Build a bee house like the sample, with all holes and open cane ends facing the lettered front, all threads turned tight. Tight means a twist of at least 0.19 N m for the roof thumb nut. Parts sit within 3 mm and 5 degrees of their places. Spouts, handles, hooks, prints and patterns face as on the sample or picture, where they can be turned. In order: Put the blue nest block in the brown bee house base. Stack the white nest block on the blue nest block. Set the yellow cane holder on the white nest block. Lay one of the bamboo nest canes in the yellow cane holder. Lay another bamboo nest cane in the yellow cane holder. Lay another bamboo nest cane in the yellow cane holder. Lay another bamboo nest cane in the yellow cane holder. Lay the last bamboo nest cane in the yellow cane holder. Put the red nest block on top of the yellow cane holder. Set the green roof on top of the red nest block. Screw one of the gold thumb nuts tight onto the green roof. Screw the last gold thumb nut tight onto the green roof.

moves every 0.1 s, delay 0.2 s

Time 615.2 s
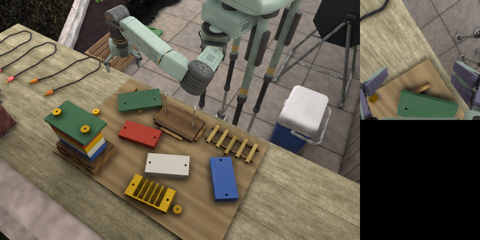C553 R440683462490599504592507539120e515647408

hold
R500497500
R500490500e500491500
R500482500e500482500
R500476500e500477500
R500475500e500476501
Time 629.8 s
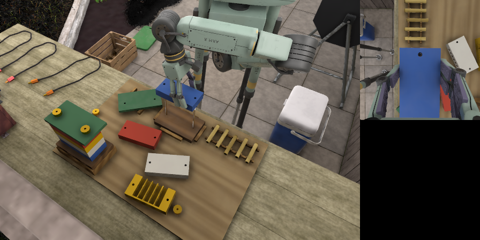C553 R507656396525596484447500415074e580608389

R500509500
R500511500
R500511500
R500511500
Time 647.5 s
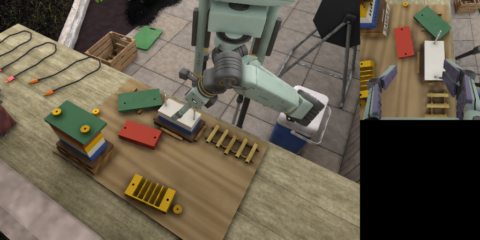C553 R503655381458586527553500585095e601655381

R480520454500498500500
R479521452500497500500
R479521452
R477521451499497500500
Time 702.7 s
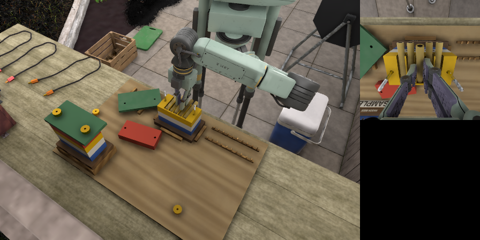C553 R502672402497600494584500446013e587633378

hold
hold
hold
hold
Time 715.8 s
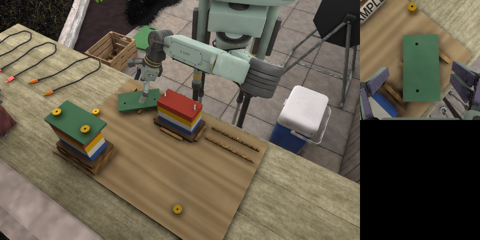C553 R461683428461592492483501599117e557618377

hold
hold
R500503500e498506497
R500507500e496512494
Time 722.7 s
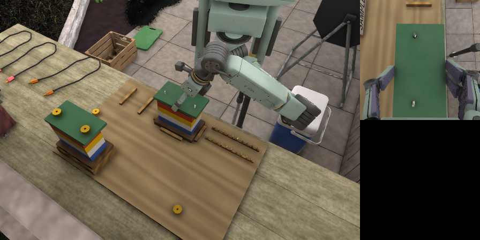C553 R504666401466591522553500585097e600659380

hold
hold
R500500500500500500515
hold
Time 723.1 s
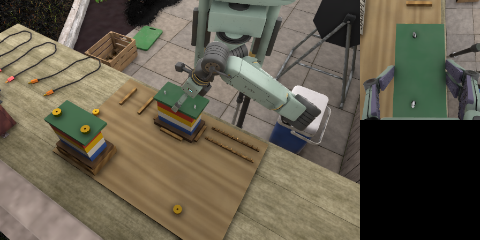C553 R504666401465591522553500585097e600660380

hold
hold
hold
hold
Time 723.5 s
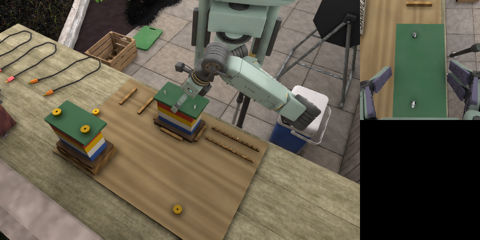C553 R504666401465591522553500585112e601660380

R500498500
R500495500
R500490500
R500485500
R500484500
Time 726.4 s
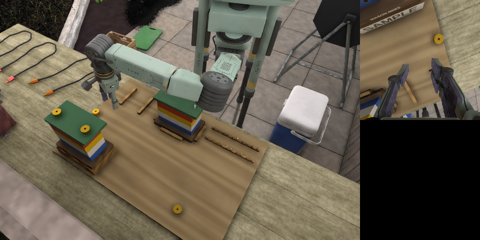C553 R433679410493600505438492578046e525630376

R465518507498480496500
R476514504498485498500
R486510502498491499500
R495505501
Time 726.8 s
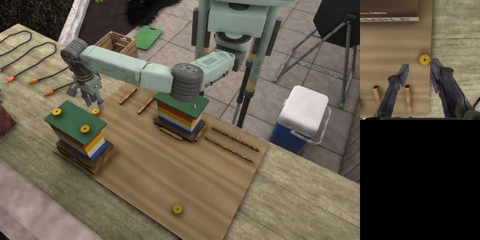C553 R417687413500600501415499553046e505631385

hold
hold
hold
R500503499
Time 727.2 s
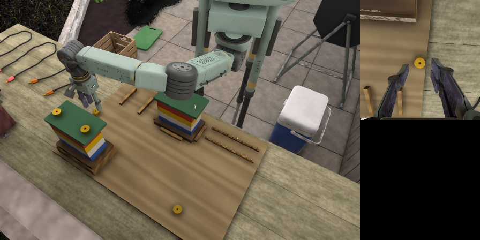C553 R415688414500600499413500549046e501631388

R500506499
R500511499
R500514500501500500500
R500516500
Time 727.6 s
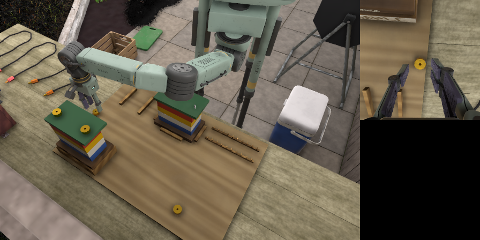C553 R415690414500600499413500549046e501632388

R500514500
R500511500
R500506500
R500502500
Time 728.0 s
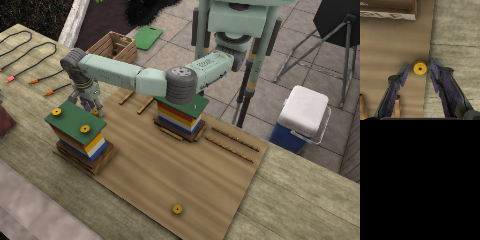C553 R415696414500600500413500549046e501635386

R500501500
R500500500500500500460
R500500500500500500460
R500500500500500500460
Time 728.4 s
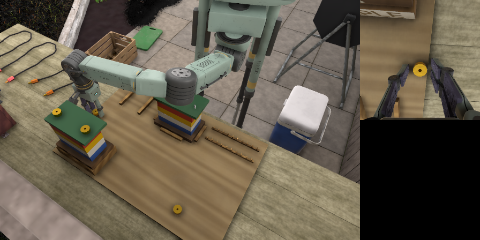C553 R415697414500600500413500549046e501636386

R500500500500500500462
hold
hold
hold
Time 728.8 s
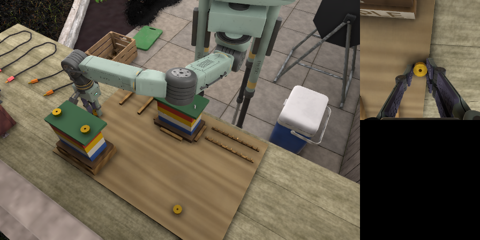C553 R415697414500600500413500549026e501636386

hold
hold
hold
R503496501500498500500
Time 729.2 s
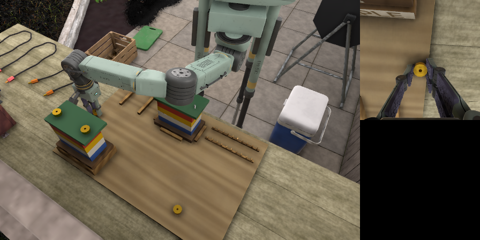C553 R415697413500600500413500549025e501636386

R508492502500495500500
R519486505500489500500
R530481509500482500500e523491489
R541478510500475500500e530493485
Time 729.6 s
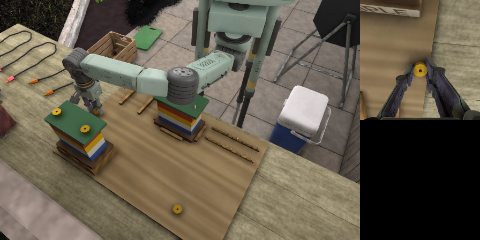C553 R417695414500600500410500544025e502634386

R548477508501470499500e535496483
R549473504501469499500e537494485
R548469501501468499500e540487490
R547467498501469499500e539487492
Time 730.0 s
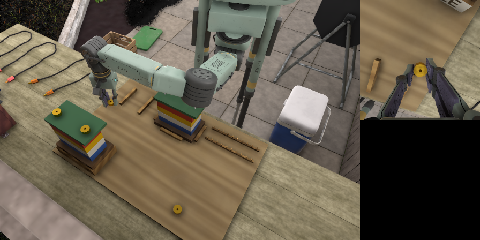C553 R435686418499600500400499508025e515631380

R547465495501470499500e539491493
R547464493501471499500e542488496
R547466492500473498500e545482501
R548468492500475498500e547481504
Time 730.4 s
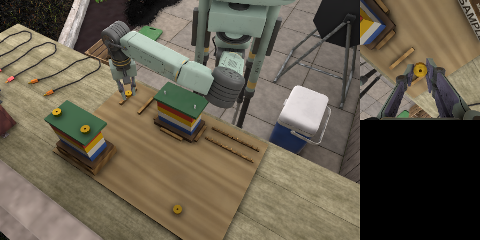C553 R454672416499600500406499465025e532626376

R548471492501477499500
R545477491501480499500
R540483492500484499500
R529490495500489499500
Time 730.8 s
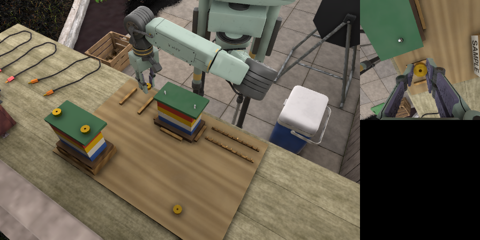C553 R474659413499600500424499435025e553619377

R518494497500494499500e522494507
R508498498e511495505
R502499499500499500500
hold
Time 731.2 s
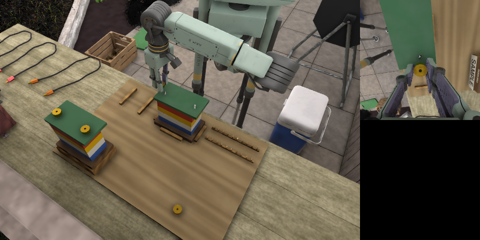C553 R485655411500600500434500425025e567616380

hold
R501500499
R502501498
R504503496
R506504495
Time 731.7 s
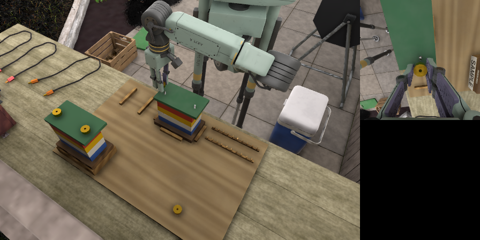C553 R485655411500600500434499425025e568616380

R506506495
R504507497
R502507498
R501506499
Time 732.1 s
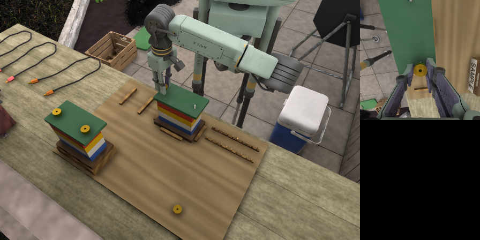C553 R487657409499600500434499424025e571617380

hold
R500502500
hold
hold
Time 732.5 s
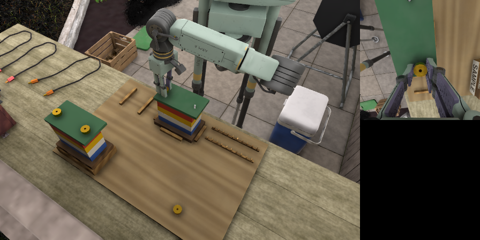C553 R488659408500600500434499425025e572618380

hold
R500502500
R500503500501503500500
R500502500501517499500
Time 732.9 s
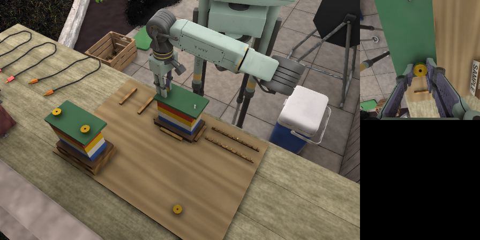C553 R488660408500600500434499425025e572618380

R501500500500533500500e488522486
R500501500500547500500
R500501499500555500500e487522488
R500501499500559500500e496508496
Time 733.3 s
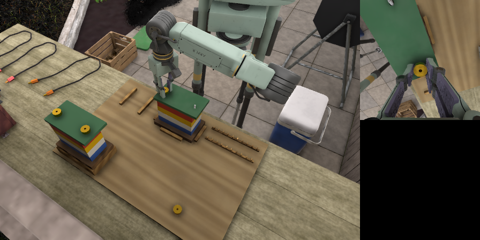C553 R488660408500600500413500450025e569623377

R500501499500560500500e500501500
R500501500500560500500e500500500
R500501500500560500500e501501499
R500501500500562500500e500501499
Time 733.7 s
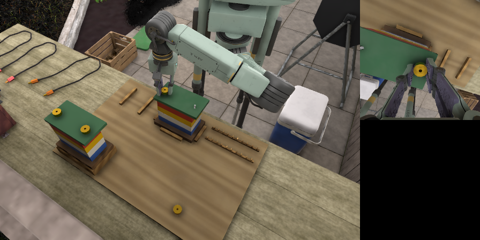C553 R488661408500600501405500533025e566629374

R500501500500561500500e499500500
R500501500500561501500e501501500
R500501500500561501500e502499501
R500501500500562500500e502498501
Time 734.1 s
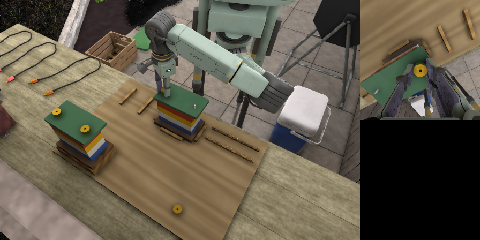C553 R488661408500600500465500594025e566629373

R500501500500560500500e501498501
R500501501500560500500e501500500
R500501501500561500500e500500500
R500501501500561500500e498504498
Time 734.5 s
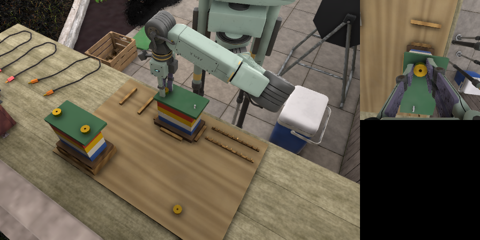C553 R487661408500600500551500586025e566628374

R500501501500562500500e498504498
R500501501500560500500e500501499
R500501501500560500500e502499500
R501501501500561500500e502500500
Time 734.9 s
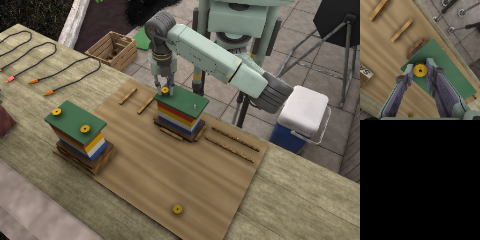C553 R487661408500600500599500516025e565629373

R501501501500561500500e501501500
R501501500500562500500e501502499
R501501500500562500500e502502499
R501501500500562500500e502501500
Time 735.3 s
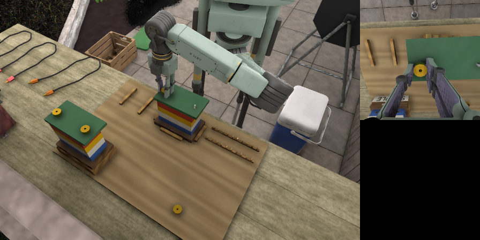C553 R488661408500600500575500434025e565629373

R501501500500560500500e495511495
R501501500500553500500e492516493
R501501500500543500510e496509496
R501501500500526500509
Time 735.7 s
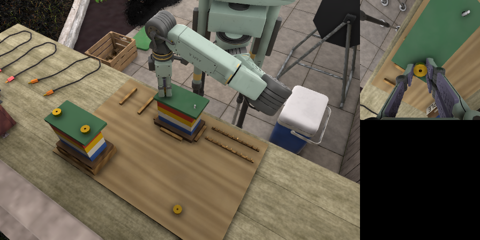C553 R488661408500600500498500400025e565631372

hold
hold
R499500500500497500500
R499499500500483500500e508488505
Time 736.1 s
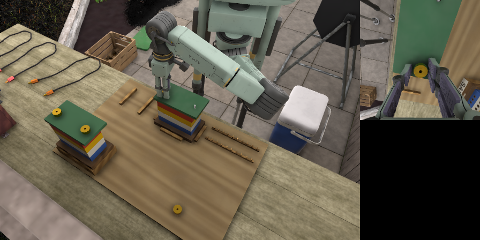C553 R488661408500600500467500406034e563634371

R500499500500467500500
R500499500500452500500e518469516
R500500500501443500500
R500500499500440500500e513478514
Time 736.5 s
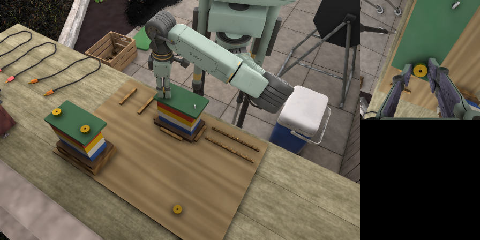C553 R488661408500600500499500400034e566629373

R500500500500440500500e505493505
R500499500500439501500e501500500
R500499500500439501500e501501499
R500500500500438500500e500499500
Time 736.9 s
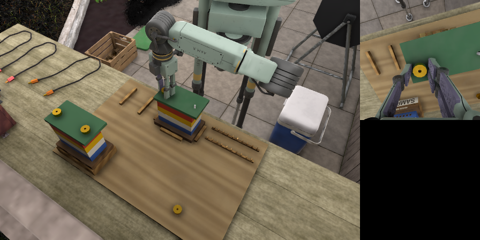C553 R488661408500600500575500434034e571620379

R500501500500438500500e500499501
R500500500500438500500e499502499
R500500500501439500500e499503499
R500500500501439500500e500501500
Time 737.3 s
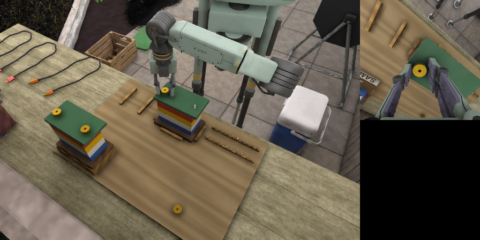C553 R488661408500600500598500518034e571619379

R500500500500439500500e500499501
R500499500500439500500e500499500
R500500500500438500500e500500500
R500500500500438500500e500500500
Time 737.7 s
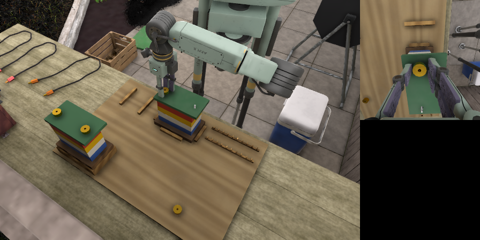C553 R488661408500600500548500588034e571620379

R500500500500440500500e500500500
R500500500500440500500e500499500
R500501500500438500500e501498501
R500500500500439500500e499502499
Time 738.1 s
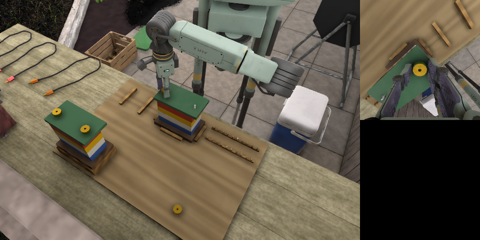C553 R488661408500600500462500593034e571619379

R500500500500438500500e499502499
R500500500501439500500e500500500
R500500500501439500500e500499501
R500500500500440500500e500499501
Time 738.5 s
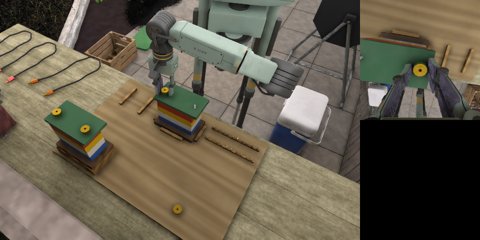C553 R488661408500600500404500529034e571620379

R500500500500441500500e503491506
R500500500500446500500e503492505
R500500500500457500500
R500500500500474500500e503492506
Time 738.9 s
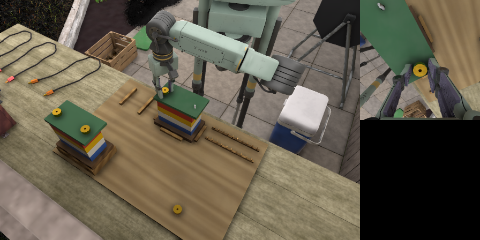C553 R488661408500600500416500446034e572618380

hold
hold
hold
R500500500500500500466
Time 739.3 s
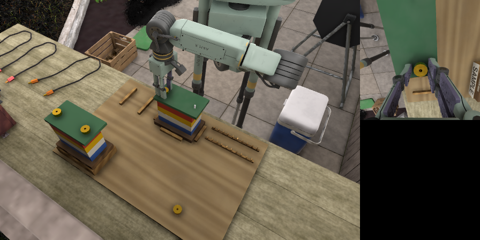C553 R488661408500600500437500422034e573615382

hold
hold
hold
hold
hold
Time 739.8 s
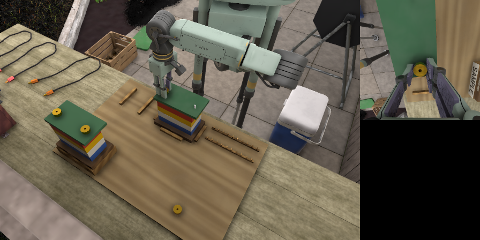C553 R488661408500600500437500422026e573615382

hold
hold
R500500500500509500500
R500500500500525500500
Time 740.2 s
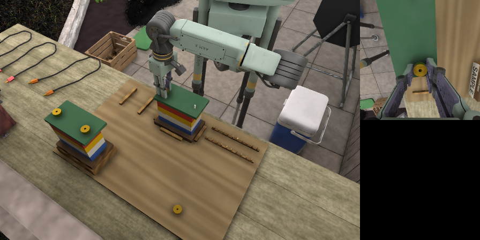C553 R488661408500600500437500422025e573615382

R500500500500542500500
R500500500500553500500e483534479
R500500500500558500500e484530483
R500500500500560500500e489520489
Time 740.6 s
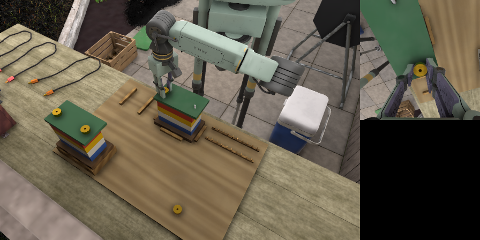C553 R488661408500600500415500447025e571620378

R500500500500560500500e495509495
R500500500500560500500e499502499
R500500500500562500500e501498501
R500500500500561500500e501498501
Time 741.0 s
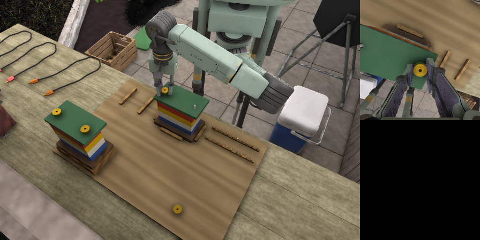C553 R488661408500600500404500530025e566629373

R500500500500561500500e502498501
R500500500500561500500e500500500
R500500500500561500500e499502499
R500500500500562500500e499502499
